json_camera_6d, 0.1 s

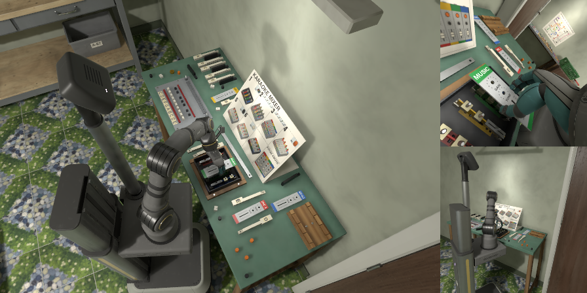R -7 91 1291, -1 51 86, 44 78 -46, 36, tips 13 14 105, 20 63 105, 5 63 105. Base. Camera 1247, 1 -51 -86
{"arm": {"position": [-0.007, 0.091, 1.291], "rotation": [0.900, -0.371, 0.228, 0.435, 0.775, -0.458], "gripper": 0.036, "thumb": [0.013, 0.014, 0.105], "index": [0.020, 0.063, 0.105], "middle": [0.005, 0.063, 0.105]}, "base": [0.000, 0.000, 0.000]}

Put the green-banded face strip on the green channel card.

{"arm": {"position": [-0.007, 0.100, 1.305], "rotation": [0.900, -0.376, 0.219, 0.435, 0.775, -0.458], "gripper": 0.021, "thumb": [0.014, 0.027, 0.103], "index": [0.019, 0.055, 0.104], "middle": [0.005, 0.056, 0.103]}, "base": [0.000, 0.000, 0.000]}
